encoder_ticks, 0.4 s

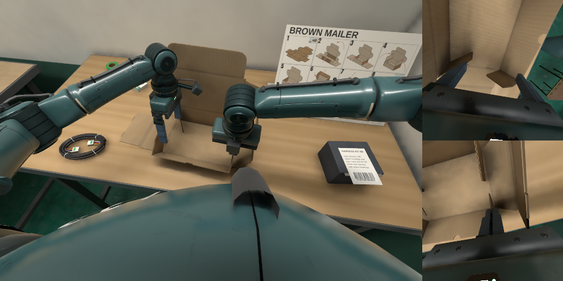R joints 83 15 -104 101 72 -77 95, 409 -4 87, 14 -2 -99, -8 -100 0, 3. L joints 56 35 -61 87 69 -103 -49, 465 198 90, -17 0 -98, -98 7 17, 109. Torso joints 435. Base. Head 9 54. Camera 98 11 554, 58 10 -81, 16 -99 0
2992,2216,865,3194,2864,1174,3125,3,2686,2445,1358,3039,2837,872,1489,109,435,0,0,2048,2154,2664

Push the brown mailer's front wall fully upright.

2963,2195,871,3039,2933,1204,2984,4,2682,2428,1346,2996,2844,864,1471,110,435,0,0,2048,2154,2663
